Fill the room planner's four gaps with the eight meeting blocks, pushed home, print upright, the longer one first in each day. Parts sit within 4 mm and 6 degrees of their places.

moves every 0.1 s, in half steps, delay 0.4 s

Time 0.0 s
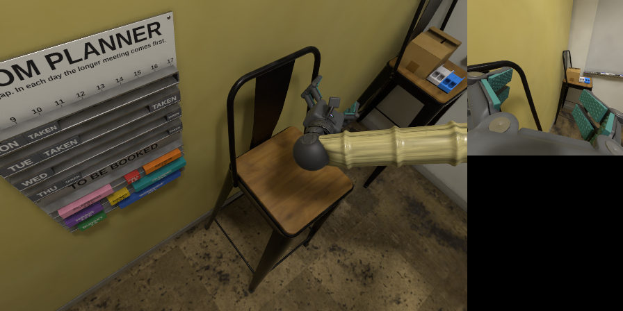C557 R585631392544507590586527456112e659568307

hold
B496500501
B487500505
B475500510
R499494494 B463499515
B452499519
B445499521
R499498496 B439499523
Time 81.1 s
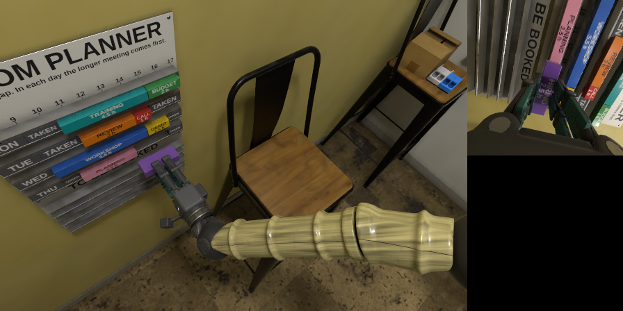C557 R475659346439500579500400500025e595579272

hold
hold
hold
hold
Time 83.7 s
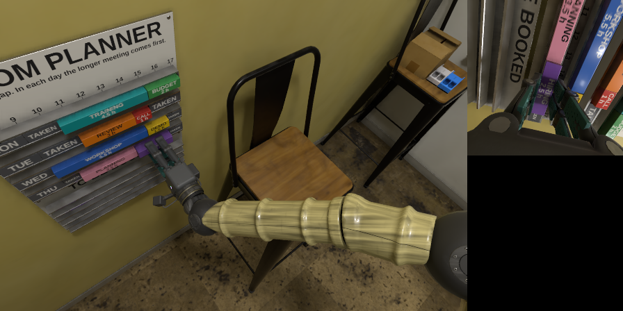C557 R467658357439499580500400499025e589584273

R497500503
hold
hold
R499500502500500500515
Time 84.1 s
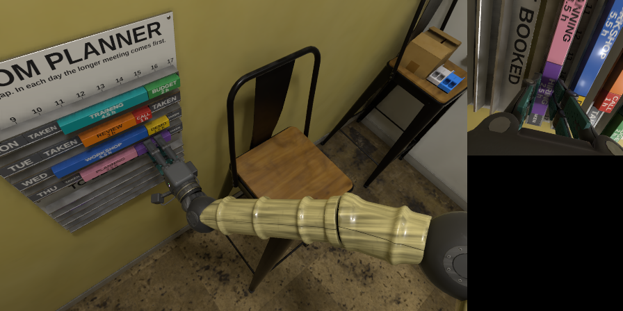C557 R466658359439499580500400499025e588585274

hold
hold
R500498498
hold
hold
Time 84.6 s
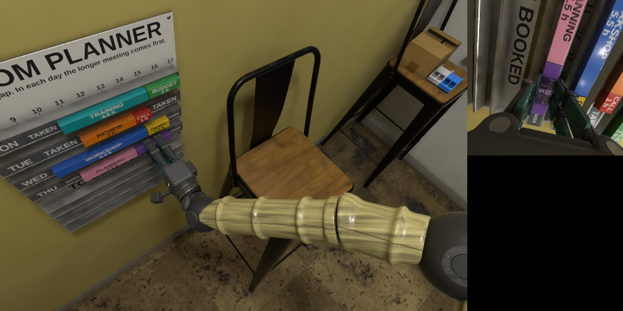C557 R466658359440499580500400499041e587585274

hold
R508500490
R517500477
R531500461
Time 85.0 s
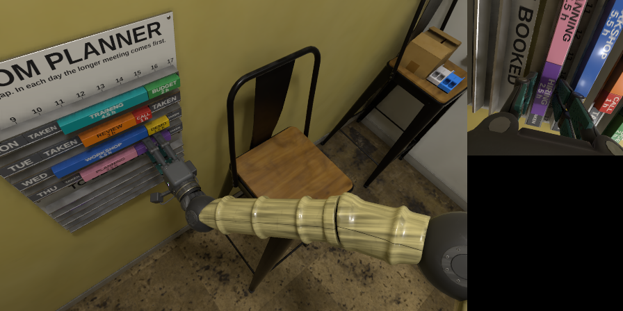C557 R466658359440499580500400499040e588585274

R539500449498500499500
R537498451
R529498462
R519500477
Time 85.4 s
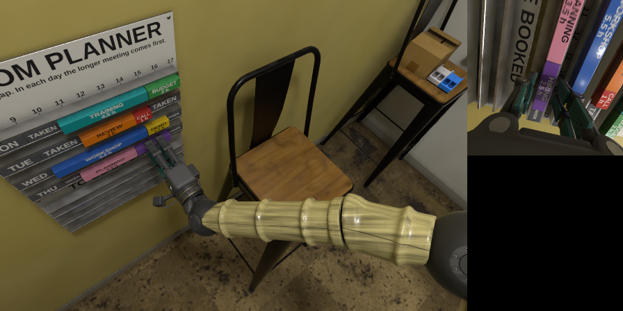C557 R469658354440499580500400499040e591583273

R510500489
R503500495
hold
hold
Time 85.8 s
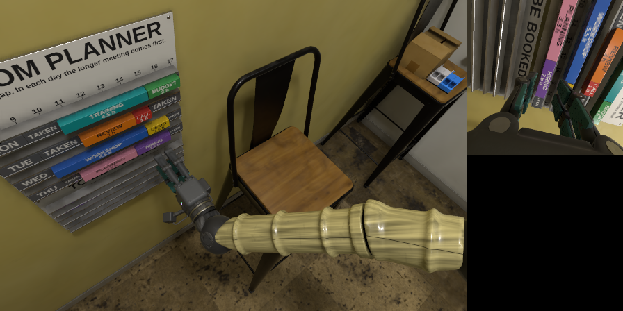C557 R476658346440501580499400500040e596579272

hold
hold
hold
hold
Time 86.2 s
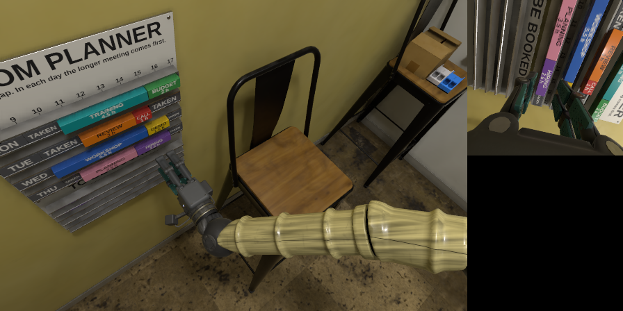C557 R476658345440501580499400500040e597578272

hold
hold
hold
hold
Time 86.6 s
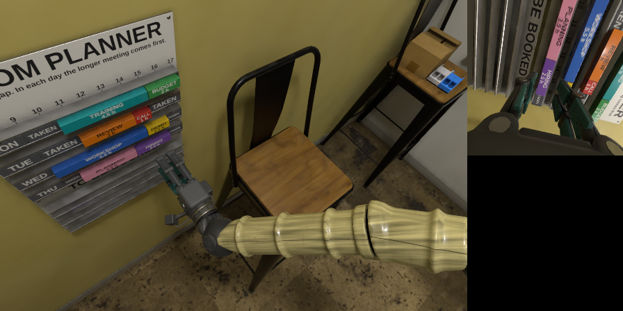C557 R476658345440501580499400500040e597578272

hold
hold
hold
hold
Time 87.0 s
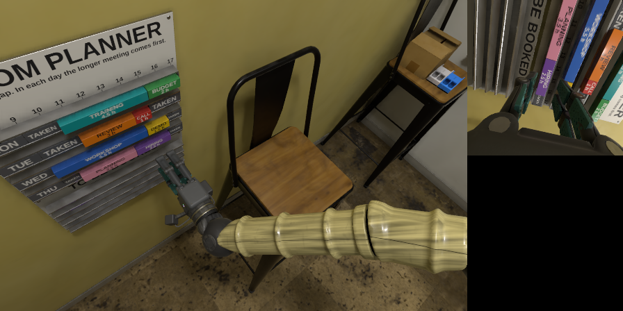C557 R476658345440501580499400500040e597578272

done
